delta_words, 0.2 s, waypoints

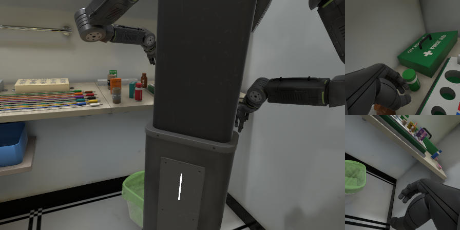R 285 340 825, 0 100 0, -9 0 100, 38, tips 13 14 104, 20 65 105, 6 65 105, -8 34 55, -18 33 50. L -56 189 1212, 31 95 6, -1 6 -100, 9, tips 12 -29 104, 20 -50 106, 6 -50 105, -9 -34 55, -18 -32 50. Base. Camera 1107, 2 35 94, 100 -7 0

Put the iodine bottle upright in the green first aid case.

R right 0 tipaway 0 open 1t500500500i500500500m500500500r500500500l500500500 L left 36 down 2 away 14 tipnear 1 ccw 11 tipright 3 close 1t500500500i500500500m500500500l500500500
